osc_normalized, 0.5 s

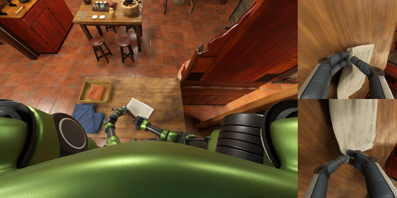R 297 41 838, 50 -28 -82, 71 -41 58, 0, tips 0 -8 145, 12 6 147, -12 6 146. L 409 239 836, 50 -28 -82, 71 -40 58, 0, tips 0 14 144, 12 -2 145, -12 -2 145. Base. Head 0 66. Camera 91 1 1810, 41 0 -91, 0 -100 0

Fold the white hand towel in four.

[-0.046, 0.027, 0.001, 0.000, 0.000, 0.000, 0.36, 0.000, -0.371, 0.141, 0.000, 0.328, 0.097, 0.000, 0.320, 0.094, -0.046, 0.027, 0.006, 0.000, 0.009, 0.001, 0.38, 0.000, 0.329, 0.126, 0.000, -0.326, 0.097, 0.000, -0.326, 0.096, 0.000, 0.000, 0.000, 0.000, 0.000]
